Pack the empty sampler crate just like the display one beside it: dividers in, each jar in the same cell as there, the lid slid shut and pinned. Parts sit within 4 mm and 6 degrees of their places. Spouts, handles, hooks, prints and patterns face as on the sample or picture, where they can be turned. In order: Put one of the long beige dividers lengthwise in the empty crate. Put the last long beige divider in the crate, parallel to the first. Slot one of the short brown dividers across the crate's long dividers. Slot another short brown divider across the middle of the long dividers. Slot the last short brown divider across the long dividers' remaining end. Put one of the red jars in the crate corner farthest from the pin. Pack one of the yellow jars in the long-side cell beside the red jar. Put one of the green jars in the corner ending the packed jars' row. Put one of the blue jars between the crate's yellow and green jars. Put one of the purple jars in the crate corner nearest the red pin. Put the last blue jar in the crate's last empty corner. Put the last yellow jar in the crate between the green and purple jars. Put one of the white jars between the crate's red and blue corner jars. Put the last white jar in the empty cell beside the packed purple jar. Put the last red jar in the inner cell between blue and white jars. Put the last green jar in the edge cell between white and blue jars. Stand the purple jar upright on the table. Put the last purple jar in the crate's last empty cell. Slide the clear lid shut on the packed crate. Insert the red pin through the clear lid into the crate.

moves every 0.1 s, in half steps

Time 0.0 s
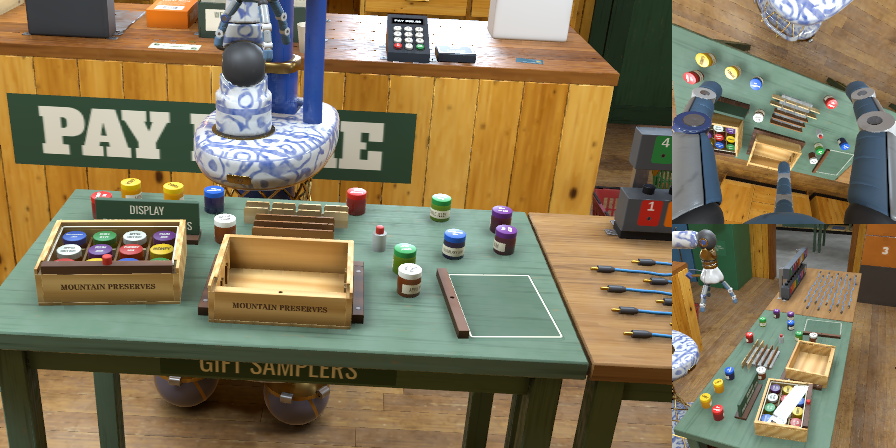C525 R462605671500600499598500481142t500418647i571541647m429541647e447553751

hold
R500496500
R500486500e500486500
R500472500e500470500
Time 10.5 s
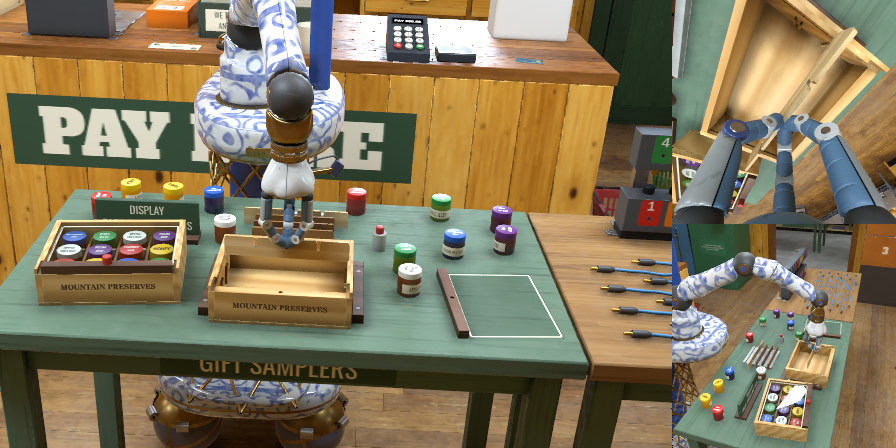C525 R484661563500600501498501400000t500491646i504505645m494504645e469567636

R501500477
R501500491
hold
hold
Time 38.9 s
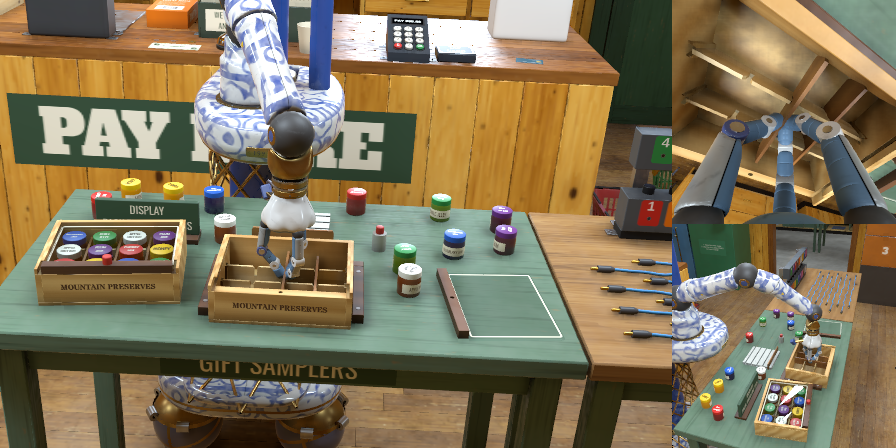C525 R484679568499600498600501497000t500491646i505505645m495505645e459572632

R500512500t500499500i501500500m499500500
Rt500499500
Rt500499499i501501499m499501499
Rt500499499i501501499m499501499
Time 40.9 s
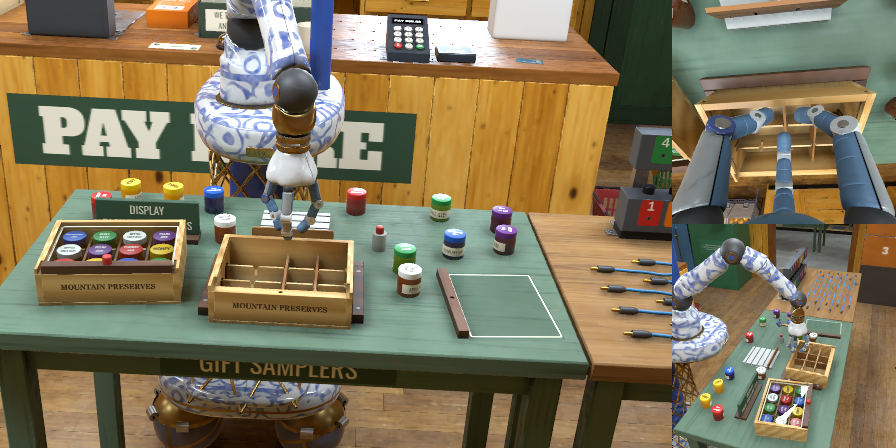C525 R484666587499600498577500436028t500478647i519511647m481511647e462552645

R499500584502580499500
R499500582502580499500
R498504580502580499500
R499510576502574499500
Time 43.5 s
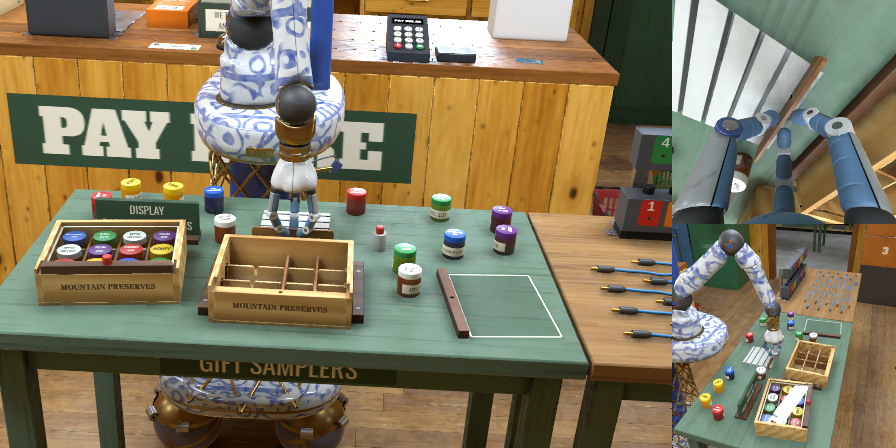C525 R485681614500600500498500400015t500485647i514508647m487507647e473547651

Rt500505500i496497500m505497500
Rt500505500i495497500m505497500
Rt500500499i495497500m501499499
Rt500500499i495497500
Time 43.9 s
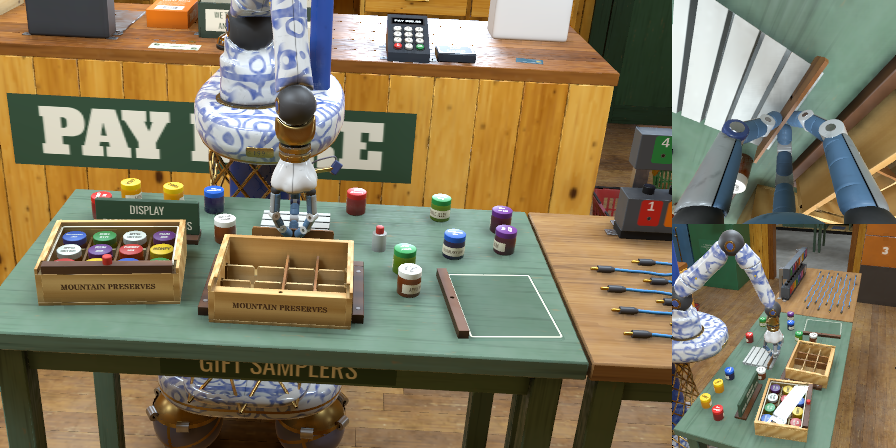C525 R485681614500600500498500400006t500488647i510506647m491506648e473547651

Ri494496499
R500498500t500508497i493495496m508495496
R500492500t500518490i482489485m521488486
R500482500t500526483i473483474m530482475
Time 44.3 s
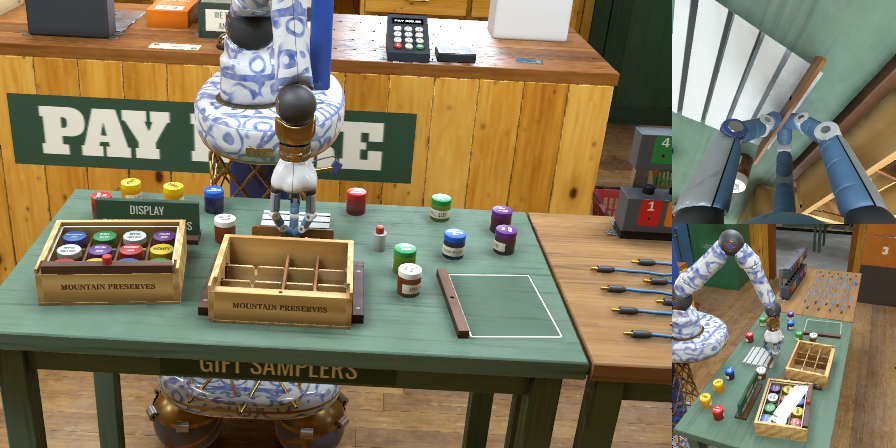C525 R485681614500600500498500400001t500489646i506504646m494505646e473546652

R497460499500498500500t500527482i471482473m530482473
R498436492500492500500t500526483i471482473
R493426479500480500500t500525483
R488430464502466499500
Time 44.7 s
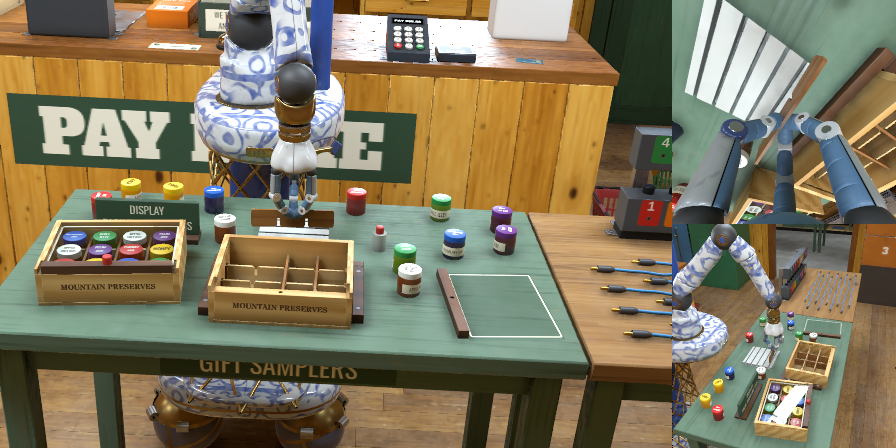C525 R484671613500600499502499400000t500490646i505504646m496504645e469540658

R482450445502448499500
R479472429500434500500
R477490421500424500500
R476498417500420500500
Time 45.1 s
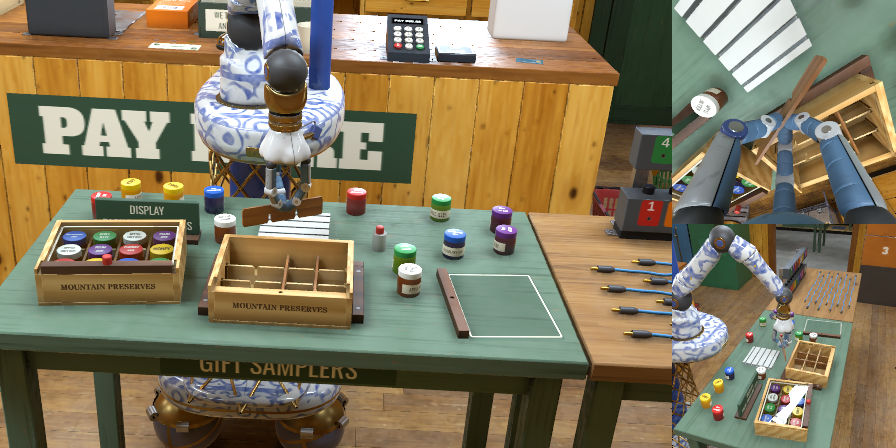C525 R480662601500600500542500409000t500490646i505504646m496504645e462542654

R474500418499420498500
R474500418497420499500
R474500418497420499500
R477500421497422499500
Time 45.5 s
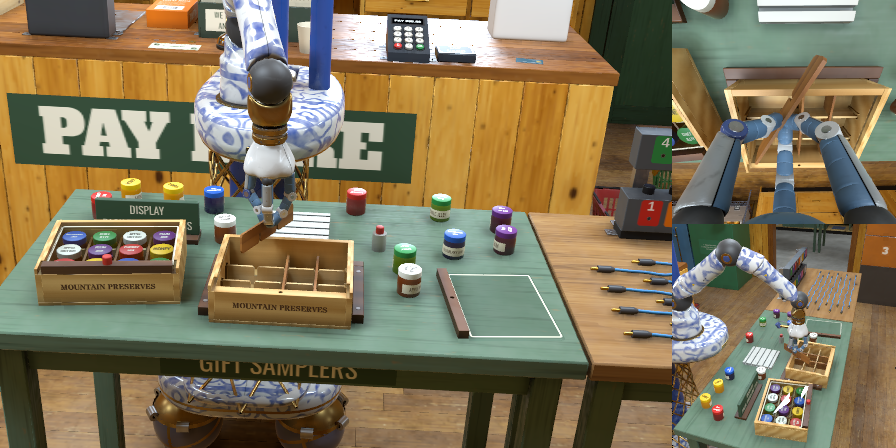C525 R474661581500600500589500454000t500490646i505504646m496504645e454552644

R479500429497432499500
R484502442498444501500
R488500462498462501500
R493500479498478501500
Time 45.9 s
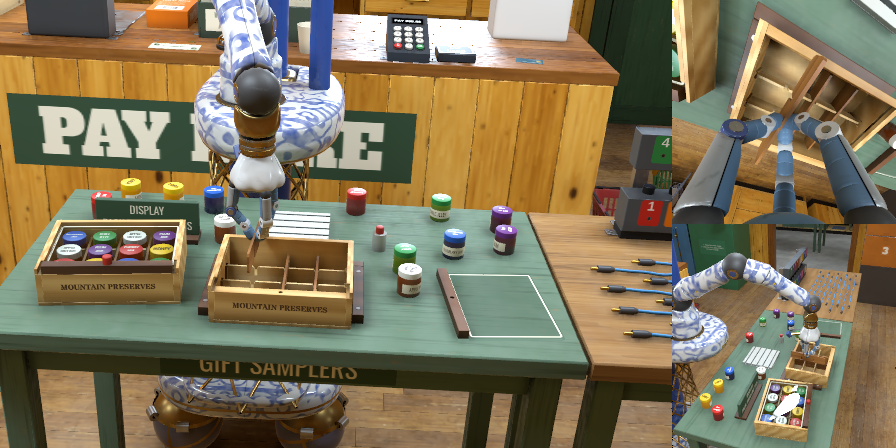C525 R471662570500600501600500491000t500490646i505504646m496504645e450561638

hold
R501500497
R502498499499500498500
R500498500
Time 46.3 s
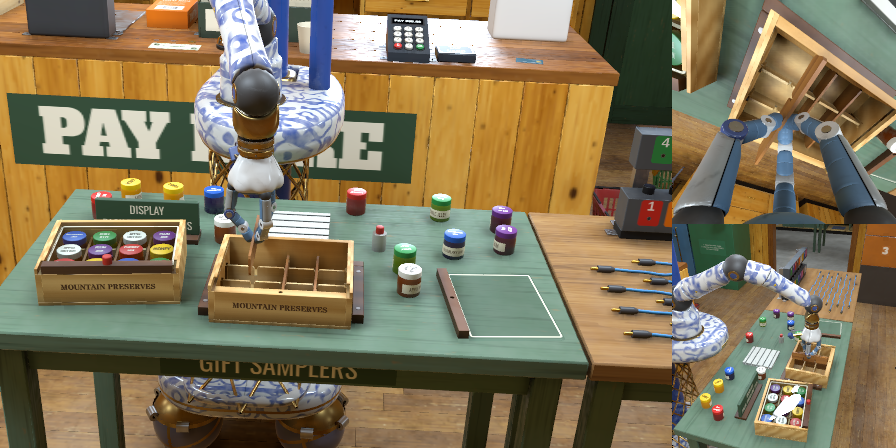C525 R470662568500600500600500497000t500490646i505504646m496504645e450562637

R498500501500500500500
hold
R500500500
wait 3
R501500502
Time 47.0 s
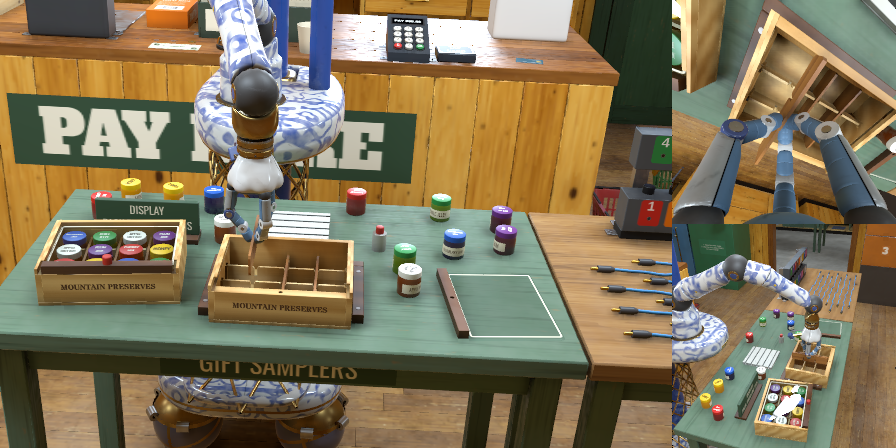C525 R470662568500600500600500497000t500490646i505504646m496504645e450562637

R499504503499502503500
R499508503
R501518502499502503500
R501528502
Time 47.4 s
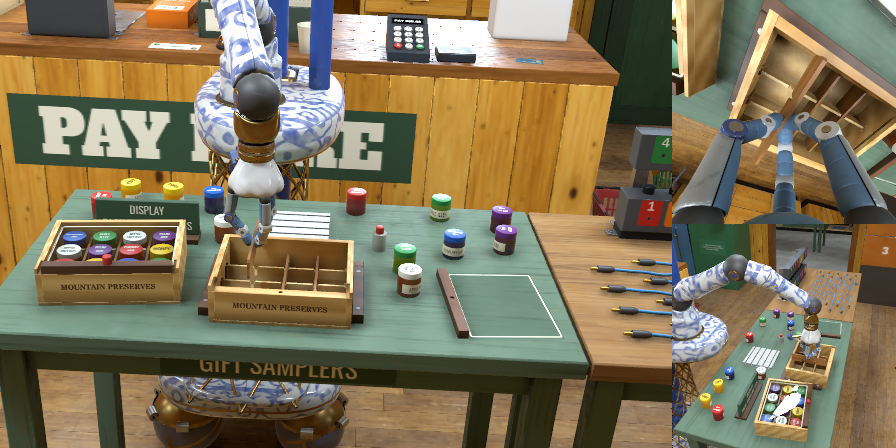C525 R470664568499600499600501496000t500490646i505504646m496504645e450562637

R500538500
R498546501
R498548501
R500548500
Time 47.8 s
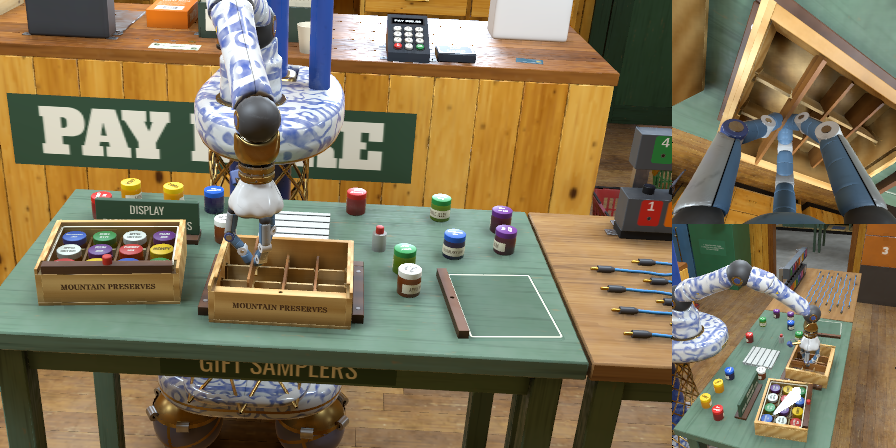C525 R470674568498600499600502496000t500490646i505504646m496504645e451567635

R500542500
R500536500t500519488i477486481m522486481
R500524500t500507497i491495495m508495495
R500512500t500499500i501500500m499500500
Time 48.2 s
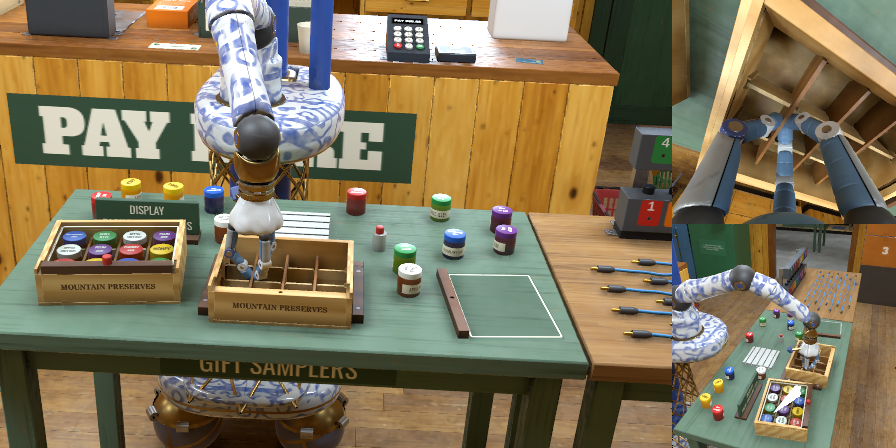C525 R470681568499600499600501496001t500489646i506505646m495505645e451572633

R500504500t500499500i501500500m499500500
Rt500499499i501500499m499500499
Rt500498499i502501499m499501499
Rt500495500i507503500m494503500
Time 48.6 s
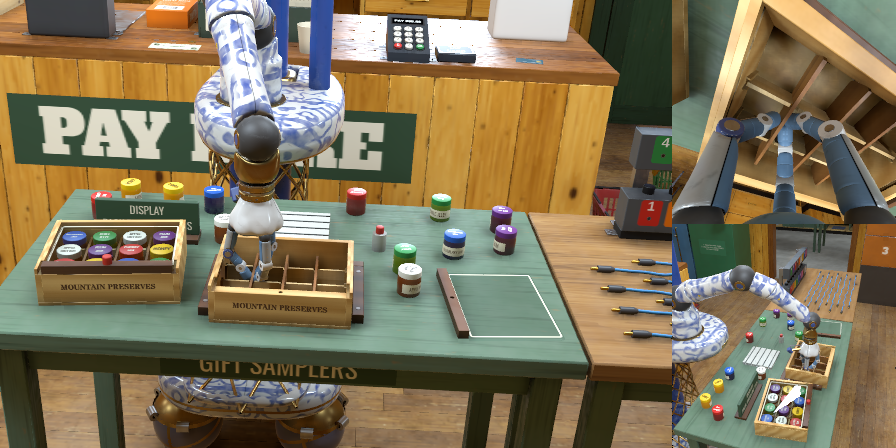C525 R470681568499600499600501496005t500487646i507505645m493506645e451572632

Rt500492501i510505501m492503501
Rt500495501i512505502m490504502
Ri513505502m490504502
Ri514505503m489504503
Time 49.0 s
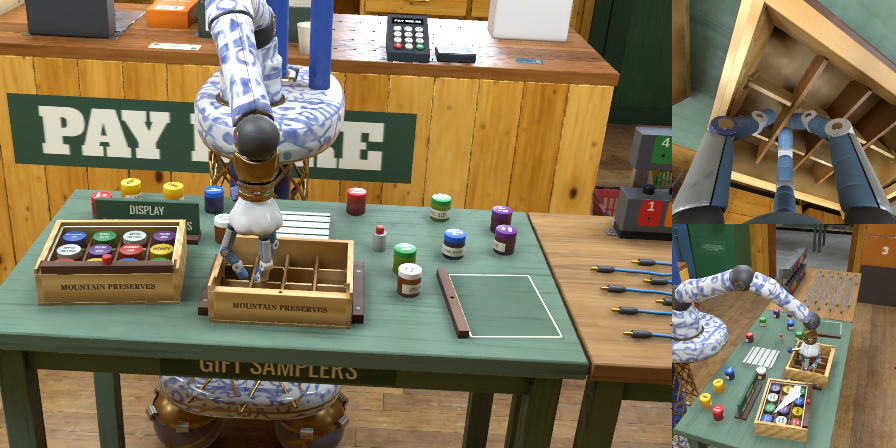C525 R470681568499600499600501496015t500481647i511508643m489508644e451572633

Ri514505504m488503504
Ri514505505m488503504
Ri515505505m487503504
Rm486503505
R501504502i516504506m485503505
R501498502i517504506m484503505
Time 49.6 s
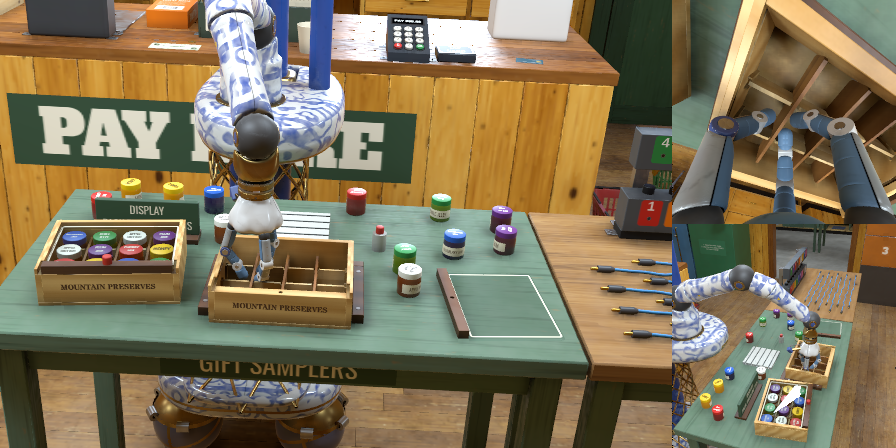C525 R470680568499600499600501496018t500480647i513510644m487509645e451572633

R501488502500502500500t500497500i521506506m481505504
R499464503t500491500i527509503m475509502
R495438506500506500500t500486500i531512501m471512500
R485420513501518502500i528510500m471512500
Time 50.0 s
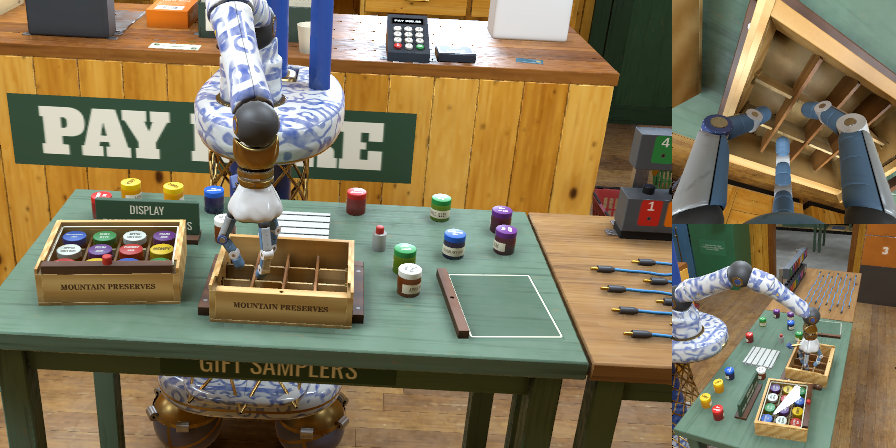C525 R470675568499600499600501495043t500474647i529515648m472514648e451566635

R473424521501534502500i500502499m499503499
R460446532502552499500i488497499m511498499e481448533
R448470542502566499500i487496499m513496500e481454533
R442488548503574501500i492497499e487458531
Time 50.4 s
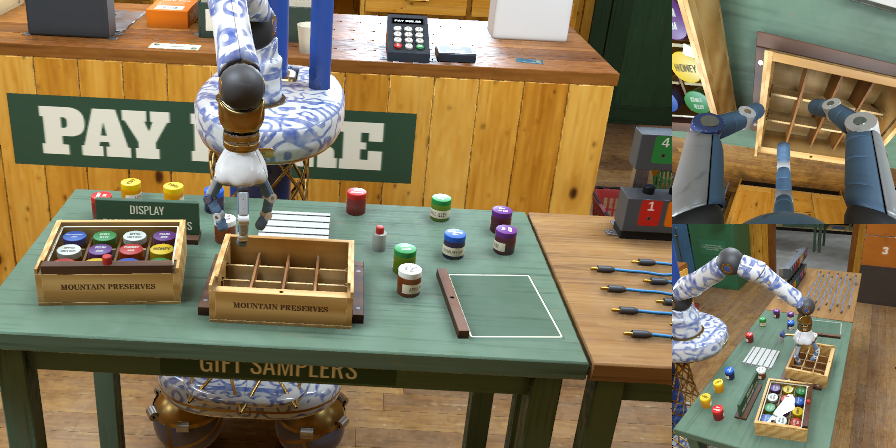C525 R463662574499600499594501466060t500466647i535519647m465519647e448555642

R441496552501578502500m504498500
R437500554501580502500
R435500552503580501500
R437498552503580501500
